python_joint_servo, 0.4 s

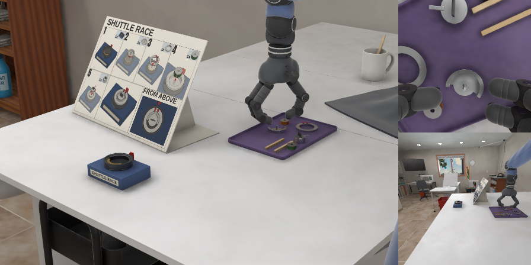R joints 96 53 -124 66 -65 15 44, 834 -676 36, -1 0 -100, 49 87 0, 47, tips 0 -36 158, 15 34 160, -15 34 160. Torso joints 849. Base. Camera -76 735 685, 60 -71 -38, -77 -64 -1
arm.servo_j([1.681, 0.929, -2.159, 1.149, -1.134, 0.257, 0.774])
arm.gripper.move(0.047)
arm.move_thumb(0.000, -0.036, 0.158)
arm.move_index(0.015, 0.034, 0.160)
arm.move_middle(-0.015, 0.034, 0.160)
torso.move(0.849)
base.move(0.000, 0.000, 0.000)

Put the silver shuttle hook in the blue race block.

arm.servo_j([1.641, 0.923, -2.149, 1.130, -1.106, 0.252, 0.780])
arm.move_thumb(0.000, -0.035, 0.159)
